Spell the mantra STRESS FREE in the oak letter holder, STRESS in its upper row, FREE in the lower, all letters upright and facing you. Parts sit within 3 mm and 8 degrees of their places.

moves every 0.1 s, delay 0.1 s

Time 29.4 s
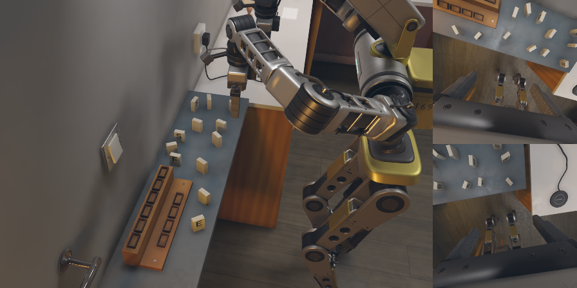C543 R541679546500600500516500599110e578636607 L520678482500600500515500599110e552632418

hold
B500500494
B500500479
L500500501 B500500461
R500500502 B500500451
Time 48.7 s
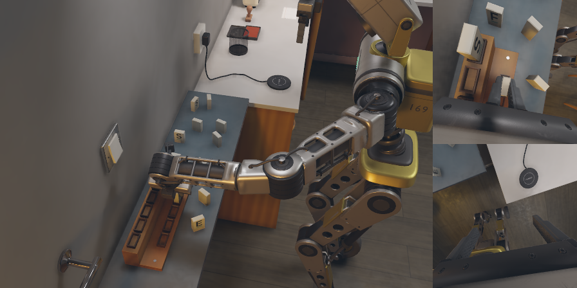C543 R578679579500600500531500595110e624643630 L478736452509591542598500479023e542675412

hold
L500500501
L500496501
L500489501
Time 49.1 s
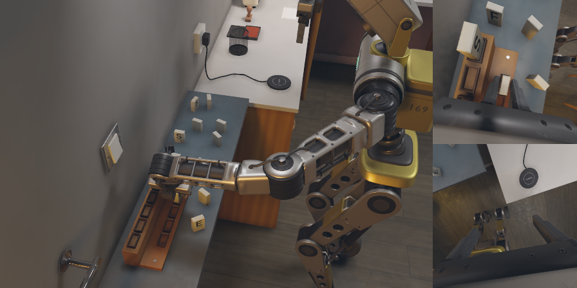C543 R578679579500600500531500595110e624643630 L478736452509590542598500479023e542674412

L500480502499499500500
L501472504499498500500
L504472510496491501505
L508482519492481501500
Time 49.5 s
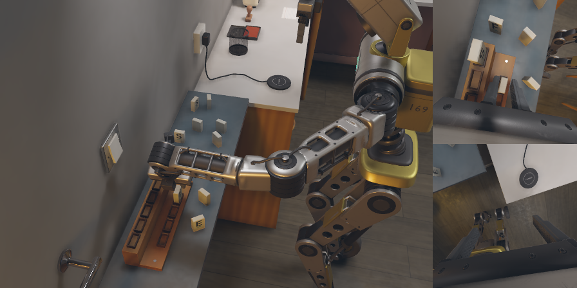C543 R578679579500600500531500595110e624643630 L479727453507591540598500482026e543672410

L512495527489473500500
L514505531486466498500e499492501
L516509532485463496500e491491511
L517510532486462495500
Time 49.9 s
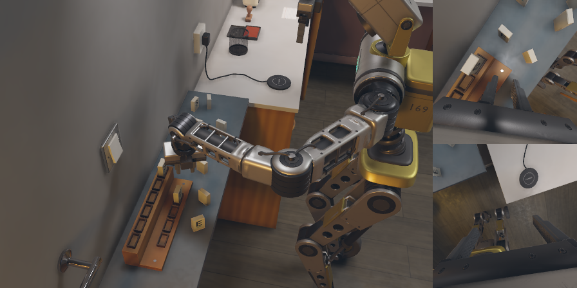C543 R578679579500600500531500595110e624643630 L485726466494598520595500531028e544667409

L518511531487463493500
L518511531489467492500
L515509527492475493500
L511507520496486496500
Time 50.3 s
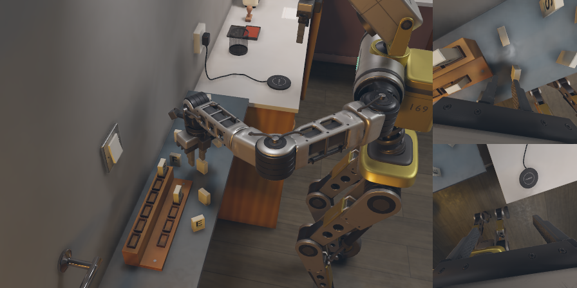C543 R578679579500600500531500595110e624643630 L492730479498600501571500570028e536667421

L507504512499494498500
L504502505
L501500502500500500500
hold
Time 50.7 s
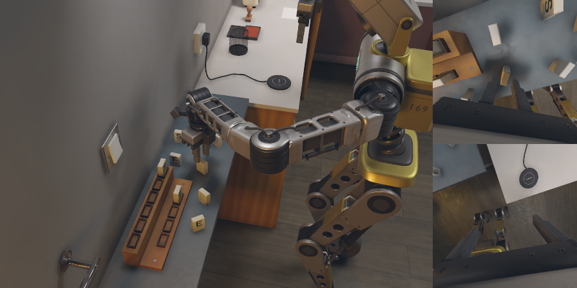C543 R578679579500600500531500595110e624643630 L494732482500600500567500574028e535667424

hold
L500504500
L500510500
L500514500
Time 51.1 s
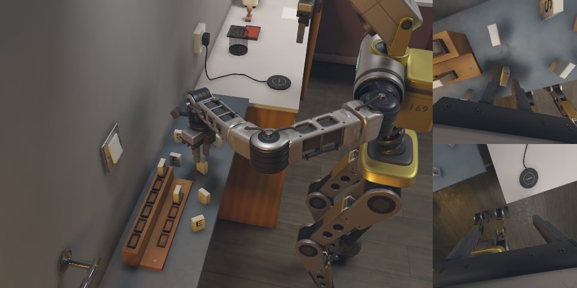C543 R578679579500600500531500595110e624643630 L494733482500600500568500574028e535668424

L500515500
L500514500e499501502
L500511500e499500502
L500506500e499502502
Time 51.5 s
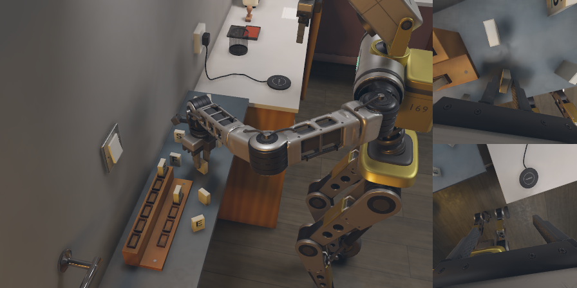C543 R578679579500600500531500595110e624643630 L494739482500600500568500574028e535669425

L500504500500500500478
hold
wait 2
L500499500
L500493499
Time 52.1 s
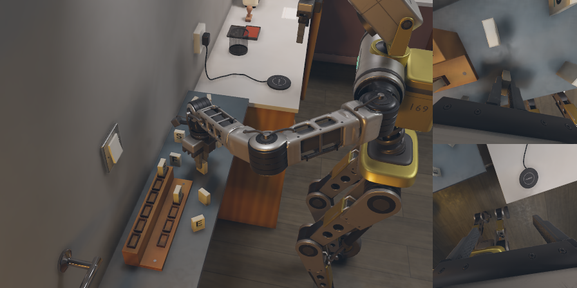C543 R578679579500600500531500595110e624643630 L494740482500600500568500574013e535670425

L499484496
L494474485500504500500
L489469472500509500500
L485472460500517500500
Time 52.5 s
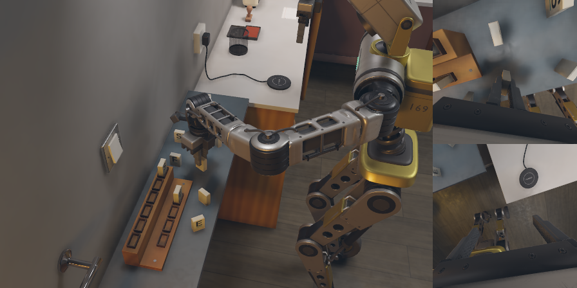C543 R578679579500600500531500595110e624643630 L492732478500600500571500571013e537666420

L482479453500526500500
L481485450500530500500
L480488449499532500500e510494486
L480489449499532500500e509494488
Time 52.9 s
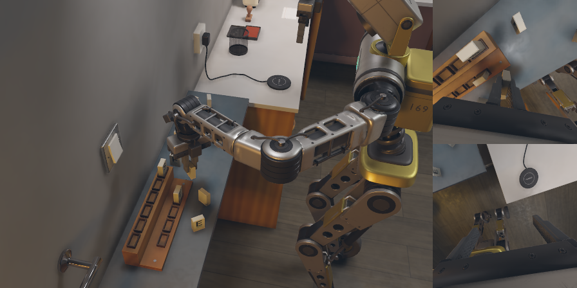C543 R578679579500600500531500595110e624643630 L485723458500600501592500540013e541664412

L480489450500532500500e507497491
L481495449500531500500e505498494
L482504452499529500500
L485517462499521501500
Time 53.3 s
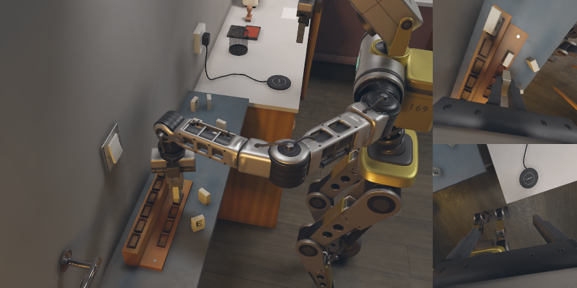C543 R578679579500600500531500595110e624643630 L476720436500600501600500495013e543663410

L490528474499512501500
L495529486499506500500
L498522496
L499511501
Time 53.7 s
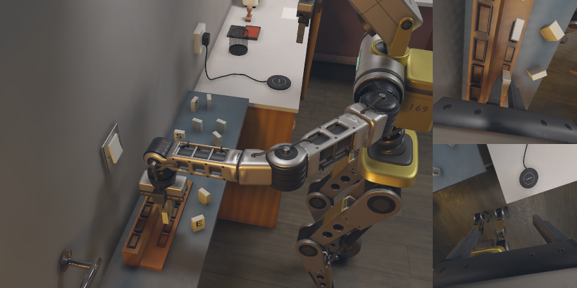C543 R578679579500600500531500595110e624643630 L473731426500600500598500479013e542668411

hold
L500500500
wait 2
L501503500
L501506500
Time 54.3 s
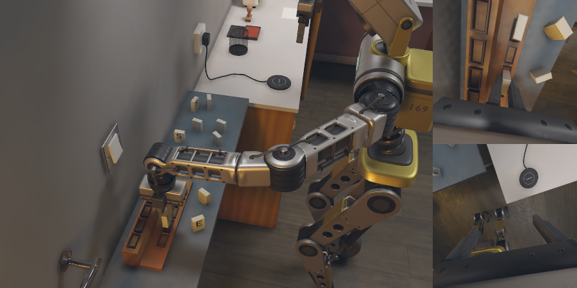C543 R578679579500600500531500595110e624643630 L472732427500600500598500479013e542668411

L501506500
L500504501
L500502501
L500502500
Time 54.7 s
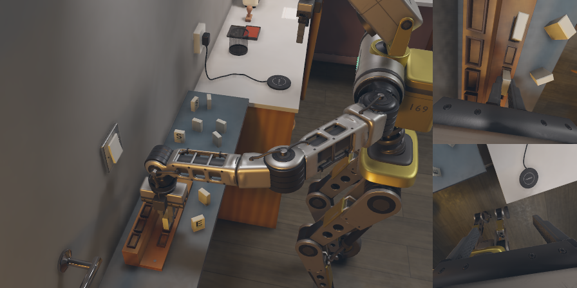C543 R578679579500600500531500595110e624643630 L473735427500600500598500479013e542669411

L500503500
L500504500
L500504500
L500504500
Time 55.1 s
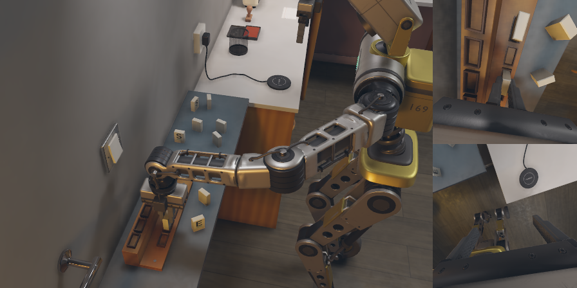C543 R578679579500600500531500595110e624643630 L473736427500600500598500479013e542670411

hold
hold
L500500500501500500510
hold
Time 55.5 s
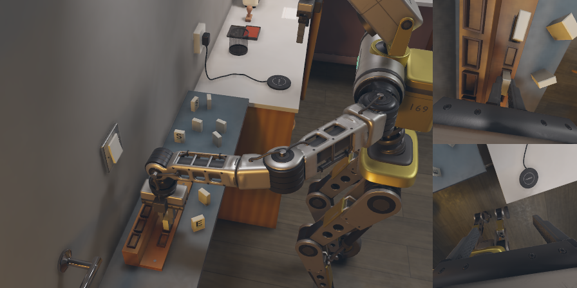C543 R578679579500600500531500595110e624643630 L473737427500600500598500479015e542670411

hold
hold
L500499500
L500492500
L501482500
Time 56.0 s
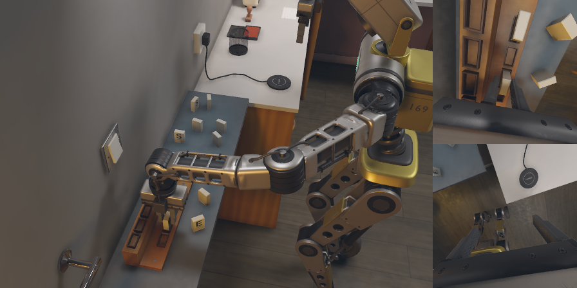C543 R578679579500600500531500595110e624643630 L473736427500600500598500479023e542670411

L504470500500498500500
L510466500499493500524
L519477501500483500500
Re500500500 L528494501500472500500e520494477
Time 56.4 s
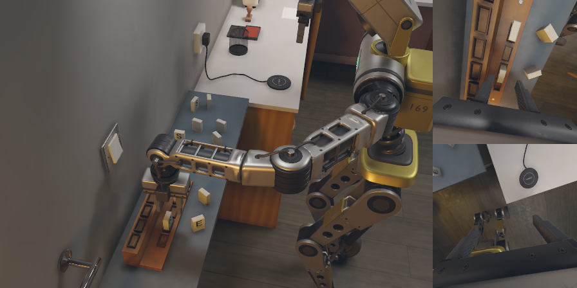C543 R578679579500600500531500595110e624643630 L477724427500600500600500491047e546665406

L533510501500465500500
L534520502500464500500
L528519501500473499500
L519514501501485499500
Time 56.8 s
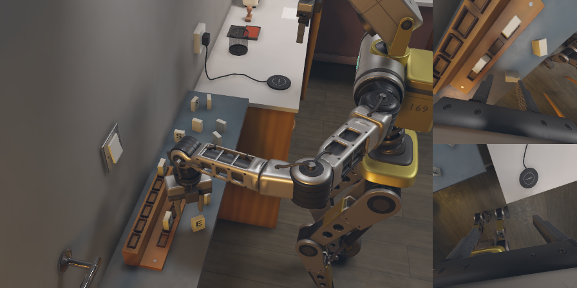C543 R578679579500600500531500595110e624643630 L490729427499600499594501534047e554666398

L509507501
hold
L500500500500500500500
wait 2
L500505500
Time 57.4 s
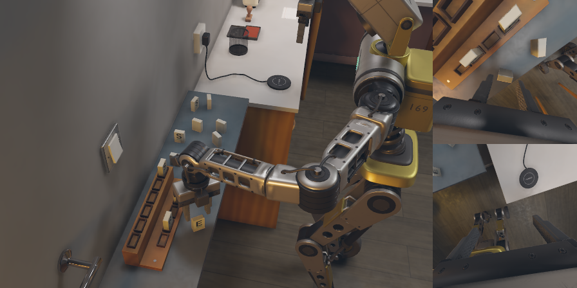C543 R578679579500600500531500595110e624643630 L493731428500600500591500542047e557666395

L500510500
L500514500
L500515500
L500514500
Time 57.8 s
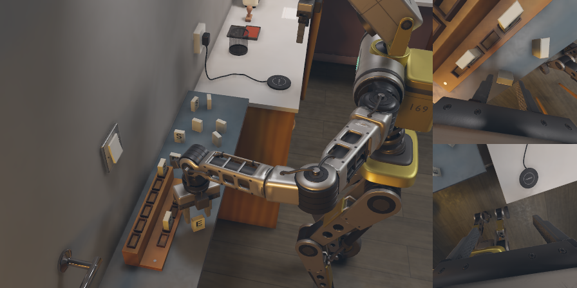C543 R578679579500600500531500595110e624643630 L493736428500600500591500542047e556668396

L500511500
L500507500
L500503500500500500476
hold
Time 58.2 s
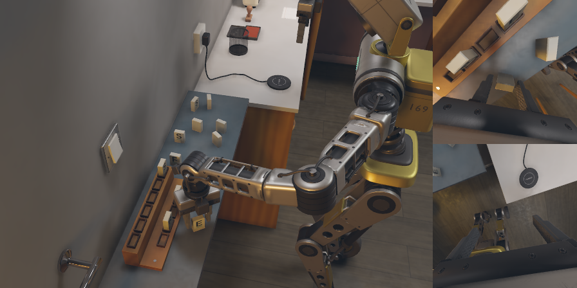C543 R578679579500600500531500595110e624643630 L493740428500600500591500542047e556669396

hold
hold
L500499500
L499494500
L497486501500498500500
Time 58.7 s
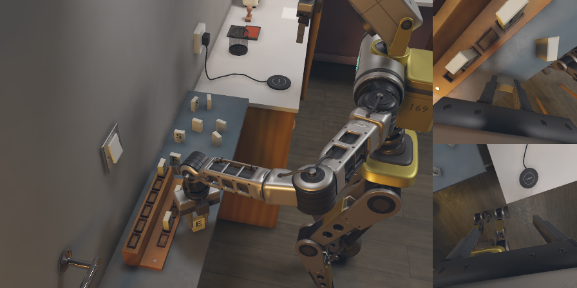C543 R578679579500600500531500595110e624643630 L493740428500600500591500542032e556668396

L493480504500491500500
L487477508500482500500
L481478512500471500500e484493513
L478481514500463500500e481493517
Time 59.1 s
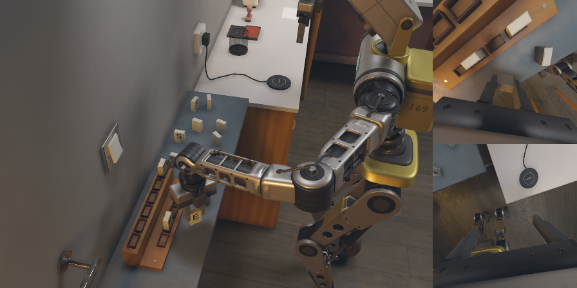C543 R578679579500600500531500595110e624643630 L489731430500600500581500558032e552666399

L475485515500459500500e479495521
L475490515500460500500e479497523
L478501513500468500500
L483512510500477500500
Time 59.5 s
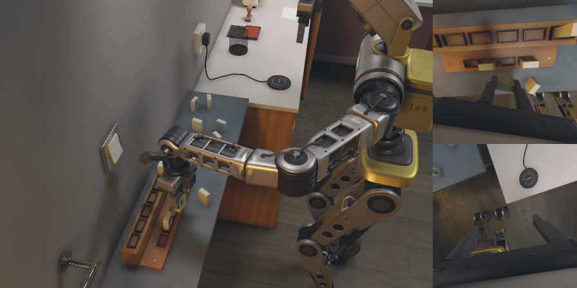C543 R578679579500600500531500595110e624643630 L479726436500600500536500593032e544665409

L491517505500488500500
L497515502500496501500
L500509500
L500503500
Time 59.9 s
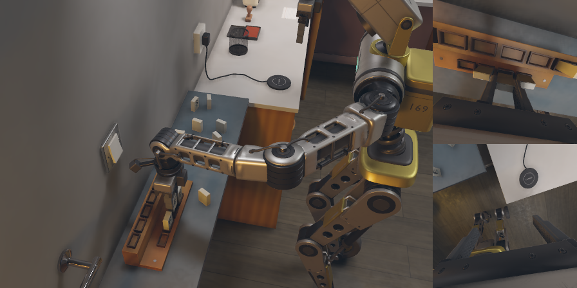C543 R578679579500600500531500595110e624643630 L475732438500600500521500598032e542667412

hold
hold
L500504500
L500507500
L500506500
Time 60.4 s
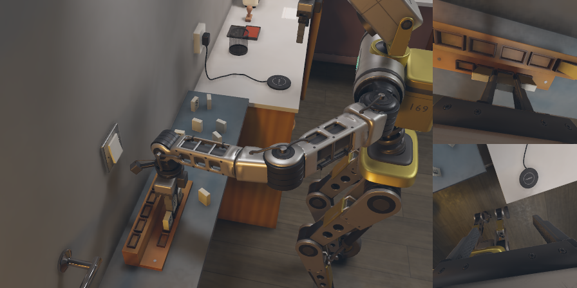C543 R578679579500600500531500595110e624643630 L475733438500600500521500598032e542668412

L500503500
L500502500
L500502500
L499503500
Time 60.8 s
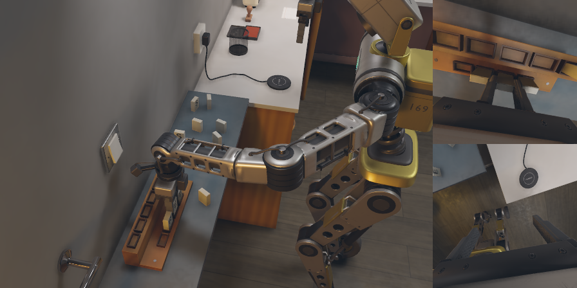C543 R578679579500600500531500595110e624643630 L475735438500600500521500598032e542669412

L500504500
L500504500
L500504500
hold
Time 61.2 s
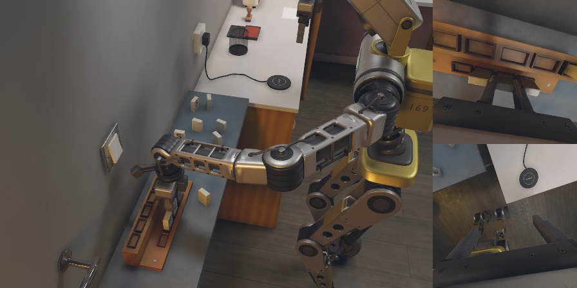C543 R578679579500600500531500595110e624643630 L475736438500600500521500598032e541669412

hold
hold
L500500500500500500510
L500500500500500500507
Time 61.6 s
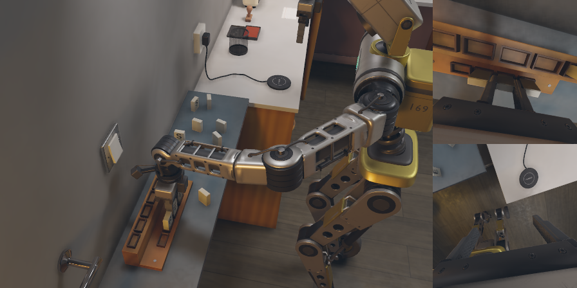C543 R578679579500600500531500595110e624643630 L475737438500600500521500598034e541669412

hold
hold
L500496500
L500489500
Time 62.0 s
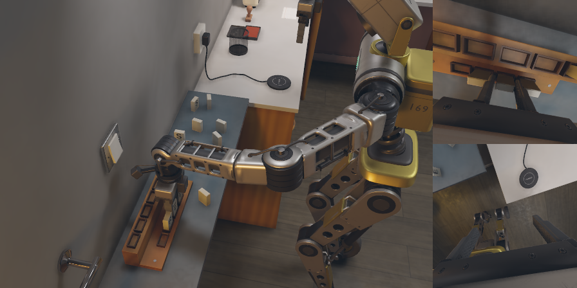C543 R578679579500600500531500595110e624643630 L475737438500600500521500598039e541669412

L503477501
L507465501
L513466502500500500490
Re500501500 L520479505e511489486
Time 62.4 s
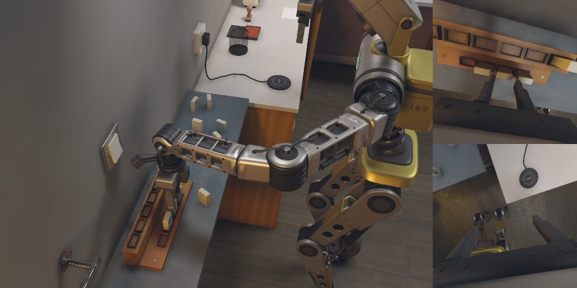C543 R578679579500600500531500595110e624643630 L478724439499600500522500598034e544665409

L519493516500501499500
L510502533500502499500
L499506548500502500500
L492508555500502500500
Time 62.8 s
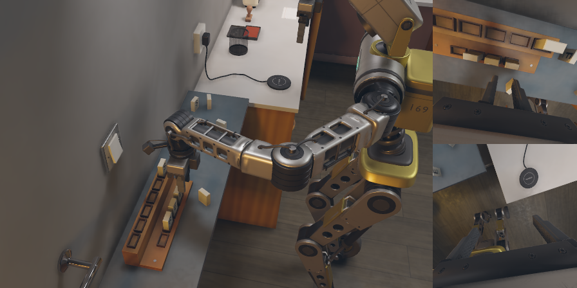C543 R578679578500600500531500595110e624643630 L483723449500600500523500597029e544664408

L487508557500502500500
L484508558500502500500
L484509556500502500500e479502550
L485510552500502500500
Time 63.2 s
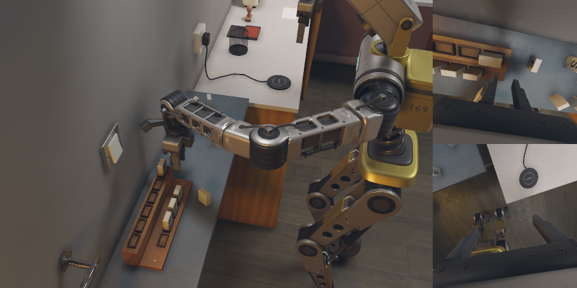C543 R578679579500600500531500595110e624643630 L477727476500600500526500596029e532666431

L488510541
L492511526
L496508512
L499504504
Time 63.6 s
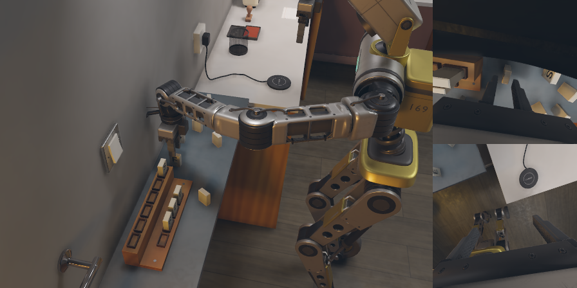C543 R578679579500600500531500595110e624643630 L473731489500600500527500596029e529668444

hold
hold
L500504499
L500510499
L499514500
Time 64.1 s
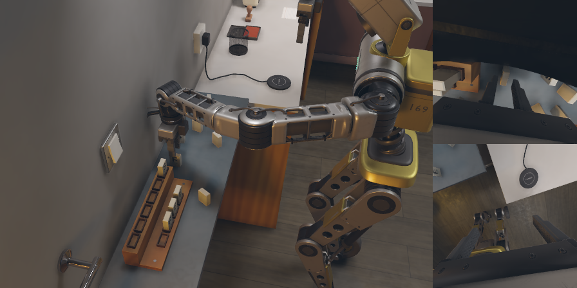C543 R578679579500600500531500595110e624643630 L473733489500600500527500596029e529669444

L499516501
L500514500
L501511500
L500507500
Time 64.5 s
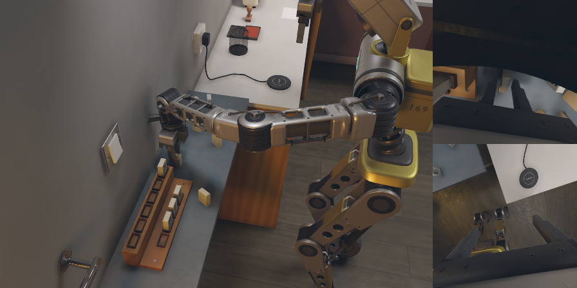C543 R578679579500600500531500595110e624643630 L473739489500600500527500596029e529672445

L500503500500500500478
hold
L500500499
hold
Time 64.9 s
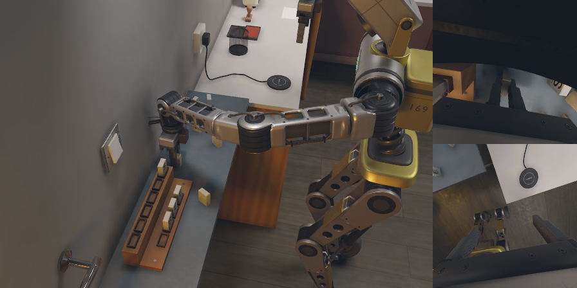C543 R578679579500600500531500595110e624643630 L473740489500600500527500596013e529673446

L500499500
L500493500
L500483499
L501468493
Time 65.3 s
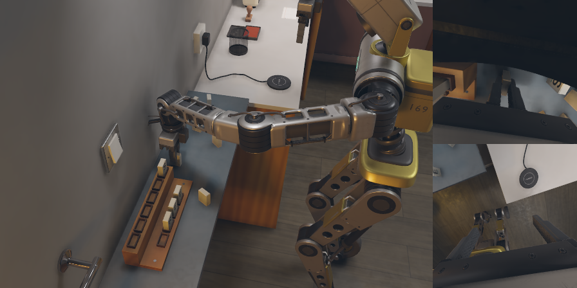C543 R578679579500600500531500595110e624643630 L473738489500600500527500596013e529672445

L503457486500497500500e502477481
L505456473500489500500e506476471
L507462462500481500500e509481464
L508473454500473499500e513488461
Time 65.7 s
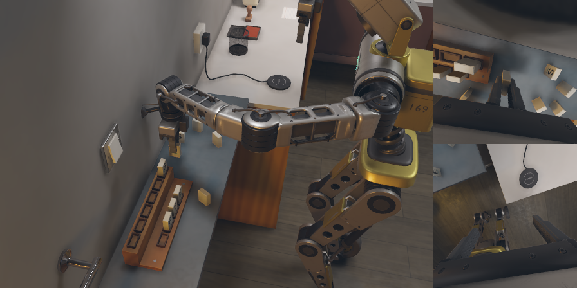C543 R578679579500600500531500595110e624643630 L475719478499600500513500599013e532662433

L508481451501468499500e516490461
L507487449500467499500
L505486449500467500500
L501486449500466500500
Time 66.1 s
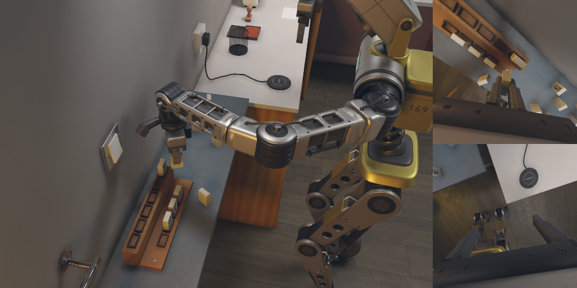C543 R578679579500600500531500595110e624644630 L478713459500600500471500596013e537660421

L498487448500466500500
L494487449499466500500
L490488449499466500500
L488495450500467500500
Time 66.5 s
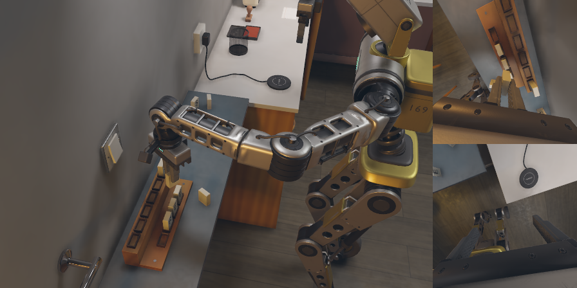C543 R578679579500600500531500595110e624644630 L476707437500600500428500569013e543659411

L487505453500468500500e500499500
L489523461500472500500
L491539471499477500500
L494550482499485500500
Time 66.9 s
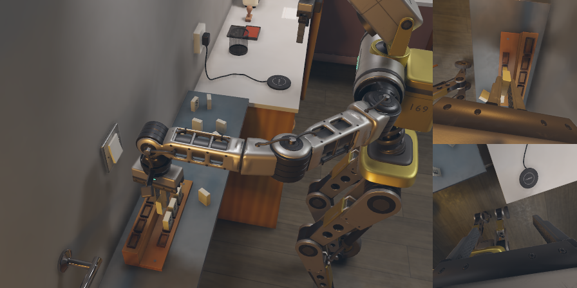C543 R578679579500600500531500595110e624643630 L471712418500600501405500531013e543659410

L497549492
L499538497500498501500
L500524499
L500511500
